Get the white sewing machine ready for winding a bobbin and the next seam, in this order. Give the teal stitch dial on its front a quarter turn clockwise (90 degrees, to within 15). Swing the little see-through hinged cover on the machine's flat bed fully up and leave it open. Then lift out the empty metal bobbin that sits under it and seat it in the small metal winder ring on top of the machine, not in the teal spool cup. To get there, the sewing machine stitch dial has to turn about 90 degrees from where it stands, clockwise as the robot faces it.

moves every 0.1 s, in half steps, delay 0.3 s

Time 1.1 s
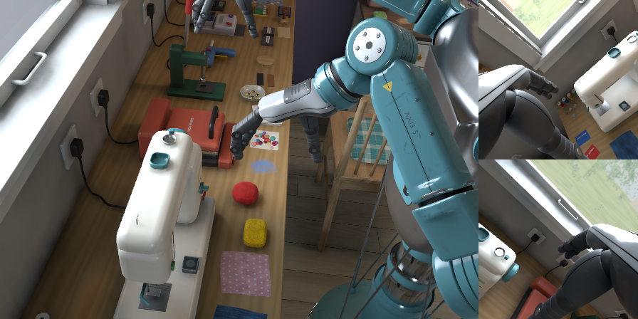C544 R500624476500600500401500511096t515488623i521606624m504606625e564606527 L522624383500600500599500489096t515512623i521394624m504394625e575611323

hold
Lm500502500
Li498500500m500519499
Li496500500m500544485
Li495500500m501556462
Lm502543456
Li498500500m502520467
Lm501505486
Lm500502493
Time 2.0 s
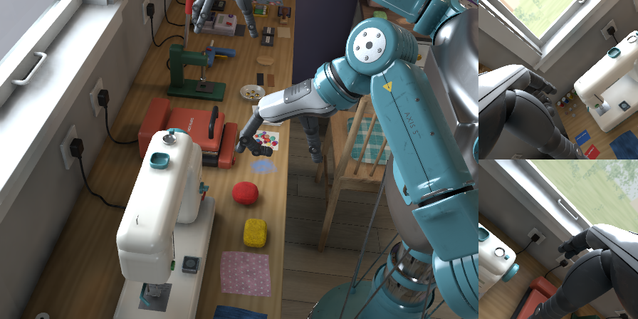C544 R500624476500600500401500511096t515488623i521606624m504606625e564606527 L522624383500600500599500489074t515512623i517395624m505452593e575611323

Li499501500m500500495
L499512507501502506500t500494501i499506501
L496528520501508511500t500489501i500511501
L494548533502512520500t500488501i500514501
L492564542503516528500t500487500i500513500
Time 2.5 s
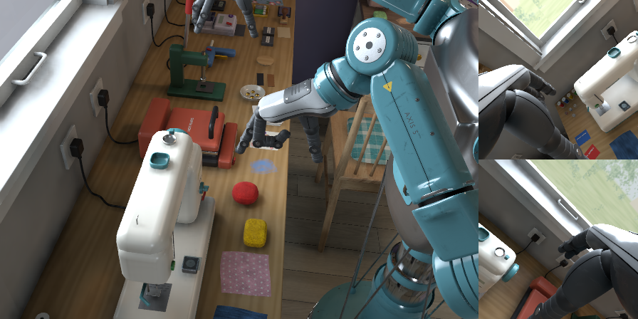C544 R500624476500600500401500511096t515488623i521606624m504606625e564606527 L522624383500600500599500489071t515512623i515396624m506457575e575611323

L492574548504518534500t500487500i500513500
L492578551504520534500t500487500i500512500
L493578553504522534500t500486500i500513500
L491578552504522534500t500488500i500512500
L491578552504520534500t500490500i500512500
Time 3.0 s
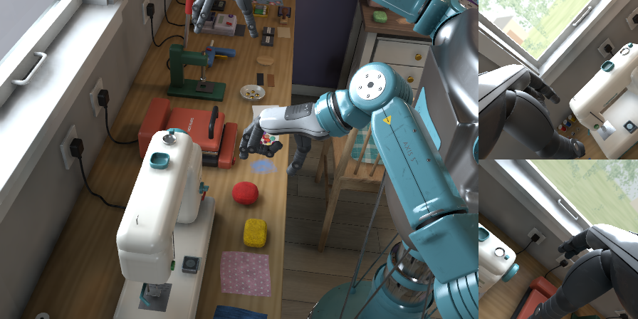C544 R500624476500600500401500511096t515488623i521606624m504606625e564606527 L519640394475597504594525475039t515491624i515418625m506457574e578621320

L491578552504520534500t500491500i500505500
L491578552505520535500t500491500i500505500e493552505
L490578551505520535500t500500499
L490578551504522534500t500494498i501511498m500500498
L488578550504520534500t500498500i500502500m500500501
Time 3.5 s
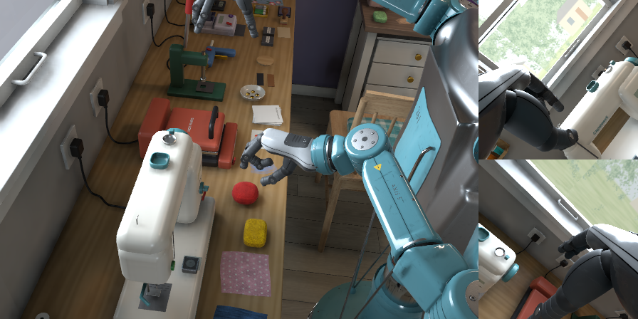C544 R500624476500600500401500511096t515488623i521606624m504606625e564606527 L516658407452587512578549462018t515477624i515431625m506457574e577631320

L488578550504520537500t500493499i500505498m500500499
L490578551504520537500t500502501i499497501m500500501
L490578551502520535500t500499500i500502500e498576537
L488578550502520535500t500493498i501508498m500500498e497572542
L488580550504520537500t500498500i500502500m500500501e498570547
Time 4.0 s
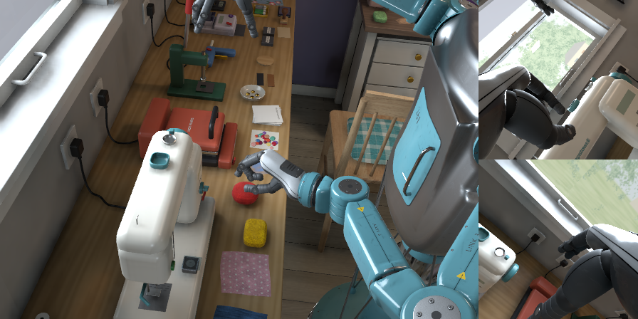C544 R500624476500600500401500511096t515488623i521606624m504606625e564606527 L512680422430566527549572451008t515470623i516438624m506457573e575653327

L488580550504520534500t500502501i500496501e494566555
L488580550504520534500i499493502e487558564
L488578550504520534500t500503501e479548573
L489568545503520531500
L491556536501516524500
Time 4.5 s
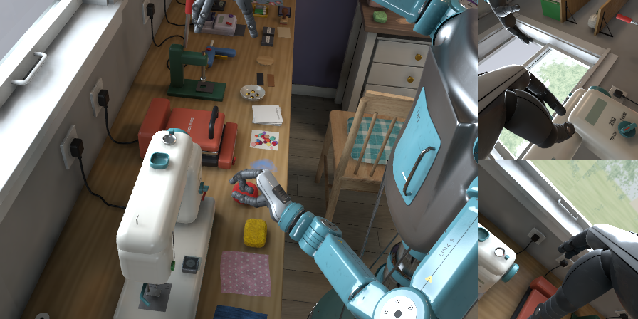C544 R500624476500600500401500511096t515488623i521606624m504606625e564606527 L509700436420542542516584448009t515471624i516437625m506457574e574670340

L494536523500510516500
L497516510
hold
hold
hold
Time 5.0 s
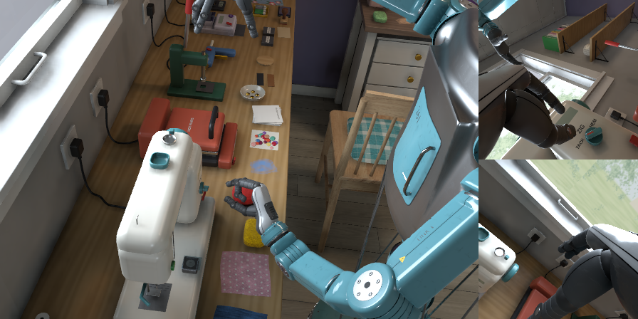C544 R500624476500600500401500511096t515488623i521606624m504606625e564606527 L507712444419526553494586449011t515472624i515436626m506457575e570677354

L497500500
L484508510
L469516519
L457522527
L453524529
L459520526
L466514519
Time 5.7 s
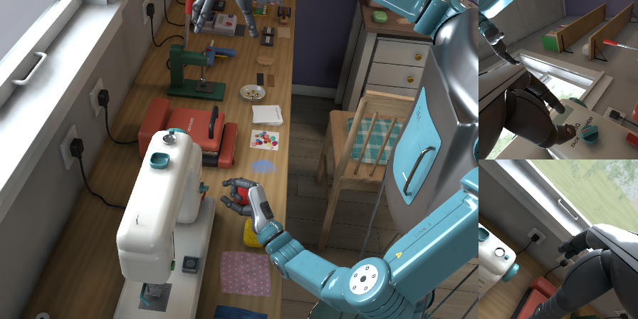C544 R501624476500600500401500511096t515488623i521606624m504606625e564606527 L504714446419526552494586449011t515472624i515436626m506457575e568678358

L476510514
L484506510
L492502507
hold
hold
